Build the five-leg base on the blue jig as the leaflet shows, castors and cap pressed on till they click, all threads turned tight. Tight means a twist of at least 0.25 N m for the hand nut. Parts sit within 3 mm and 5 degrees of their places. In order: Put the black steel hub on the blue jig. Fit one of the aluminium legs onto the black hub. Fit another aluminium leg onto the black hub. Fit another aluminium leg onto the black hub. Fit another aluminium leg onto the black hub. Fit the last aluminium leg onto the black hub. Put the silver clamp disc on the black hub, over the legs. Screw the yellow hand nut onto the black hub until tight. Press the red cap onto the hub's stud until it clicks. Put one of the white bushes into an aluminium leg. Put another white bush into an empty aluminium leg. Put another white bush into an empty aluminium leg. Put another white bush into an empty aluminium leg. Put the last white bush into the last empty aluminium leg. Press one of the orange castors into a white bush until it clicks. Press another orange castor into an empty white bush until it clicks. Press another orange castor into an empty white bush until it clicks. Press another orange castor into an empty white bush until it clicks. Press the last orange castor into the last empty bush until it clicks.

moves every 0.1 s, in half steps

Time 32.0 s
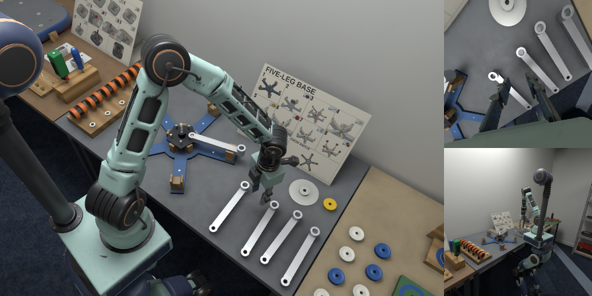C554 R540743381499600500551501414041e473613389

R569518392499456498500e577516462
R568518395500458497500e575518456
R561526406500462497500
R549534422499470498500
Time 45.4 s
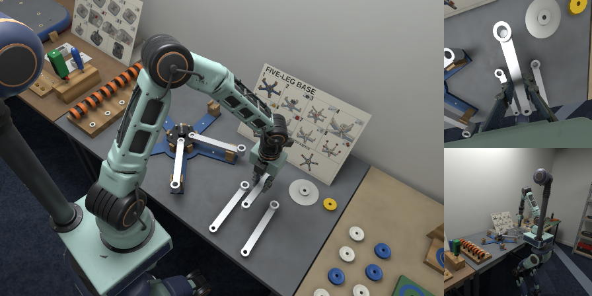C554 R539741396501600499580499440023e472612389

R437470606
R437474606
R435478610e449502526
R437488608
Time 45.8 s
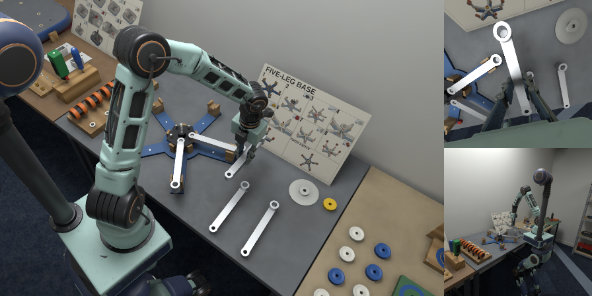C554 R525735419501600499580499440023e460611393

R435496610
R436502607501502502500
R436506607
R436508611
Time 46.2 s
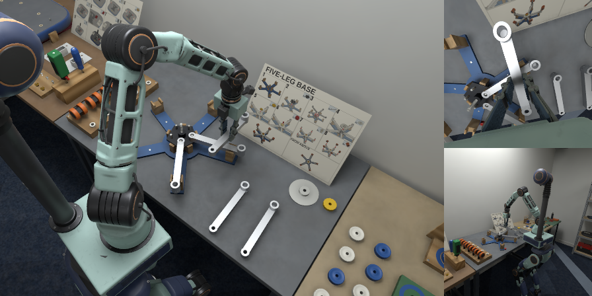C554 R511736444500600499580499440023e453616402

R437510608e464536545
R437512608
R437512606
R441512600
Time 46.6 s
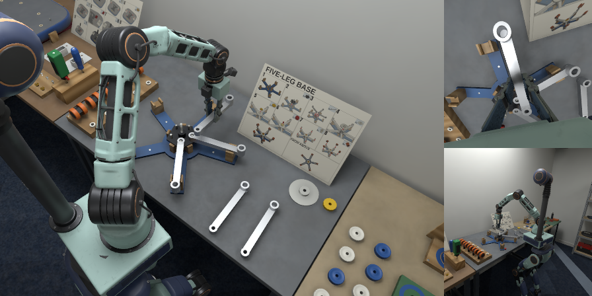C554 R498738468500600499580499440023e446625412

R447514588
R467520555
R488524524
R499516506
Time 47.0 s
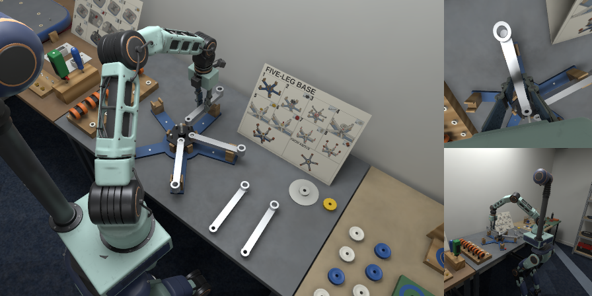C554 R490743481500600499580499440023e444632418

hold
hold
hold
R500504497
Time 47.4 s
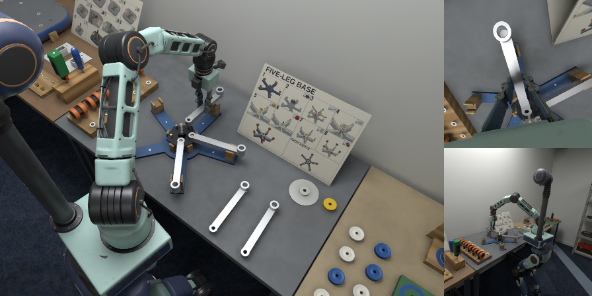C554 R490744481500600500580500440023e444632418

R502510496
R500512497502502499500
R500514500
R500514500500500500500
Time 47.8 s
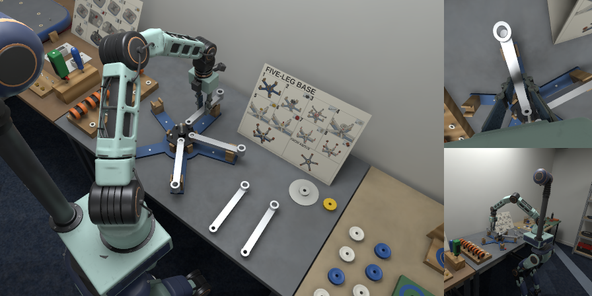C554 R490747481500600500579500439023e444633419

R500516500
R500516500
R500514500
R502514499
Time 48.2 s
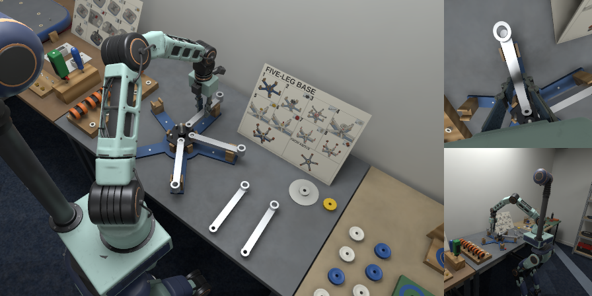C554 R490751481500600500580500439023e445635420

R502512499e495510506
R502506499
hold
hold
R500498500
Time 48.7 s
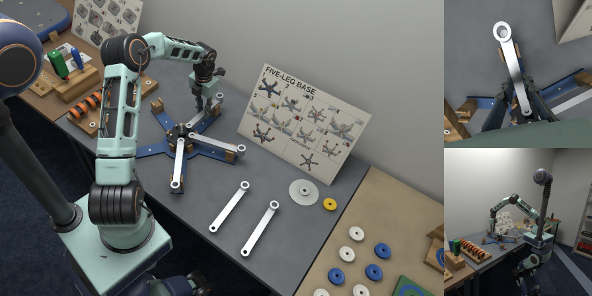C554 R490752481500600500580500439023e444636421

hold
hold
hold
R500500500500500500513
hold
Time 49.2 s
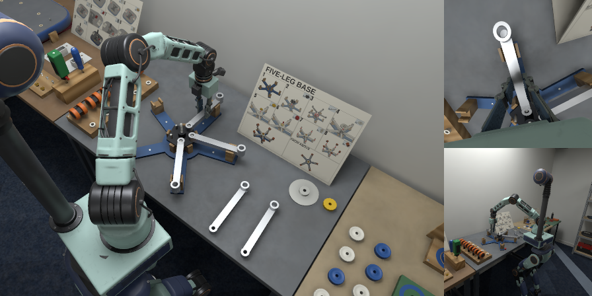C554 R490752481500600500580500440024e444636421

hold
hold
hold
hold
R502482499
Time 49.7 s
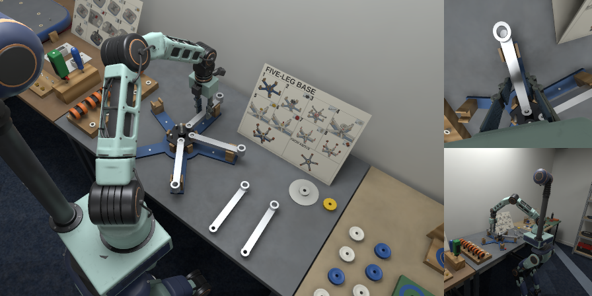C554 R490752481500600500580500439036e444636421

R504460495
R510440477
R521432451500500500505
R534442419
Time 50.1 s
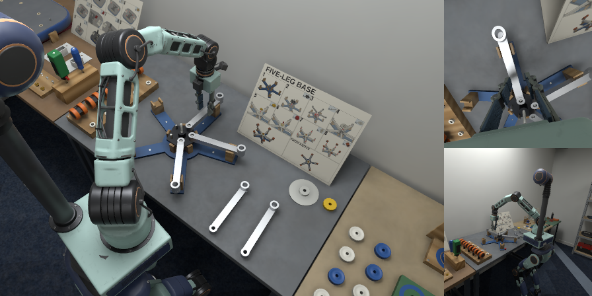C554 R493740475500600500580500439037e444628415

R546462395498498501500
R551480386e514450446
R552490383499498498500
R550496381499498498500
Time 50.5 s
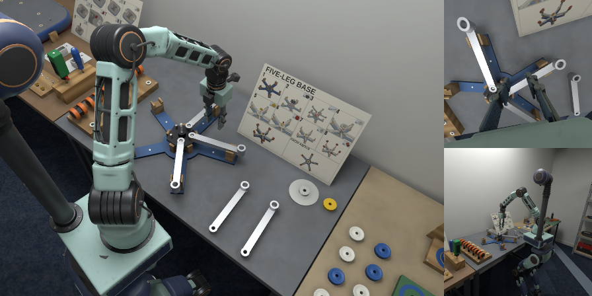C554 R503734451500600501580500441041e447615402

R553498382497498500500
R554504383
R552508383497498500500
R550512384e531486469
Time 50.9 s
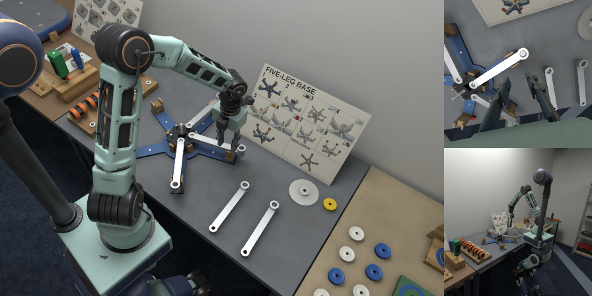C554 R514735425500600501581500442041e454609391

R552518383498498501500e533490475
R552520383e540494477
R552520383499498498500
R552520383499498498500
